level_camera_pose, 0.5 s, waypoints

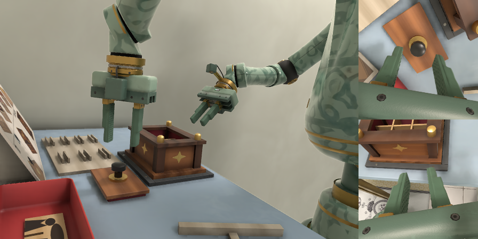R 69 132 753, -55 62 -56, -72 0 70, 26. L -98 136 504, -1 100 1, 97 1 -24, 44. Base. Camera 231, 2 18 98, 100 -9 0
R517533438445562444428500570026 L475534376499600501597501476044 B500500500

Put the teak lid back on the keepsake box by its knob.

L475538374500600500597500474044
